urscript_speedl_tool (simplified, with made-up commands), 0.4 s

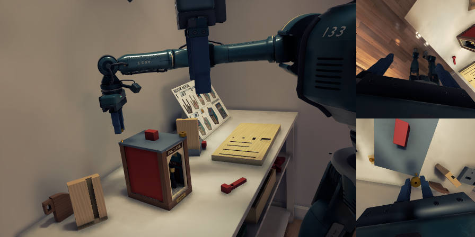R -225 285 922, 1 100 1, -11 1 -99, 25. L 24 71 449, 0 100 0, -2 0 100, 110. Base. Camera 540, -3 28 96, 99 11 0

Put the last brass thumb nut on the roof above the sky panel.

right: speedl(in_tool([-0.001, 0.002, 0.006, 0.01, 0.01, -0.02]), a=5)
right: rq_move(255)
left: speedl(in_tool([0.000, 0.000, 0.000, 0.00, 0.00, 0.00]), a=5)
left: rq_move(0)
set_base([0.000, 0.000, 0.000])
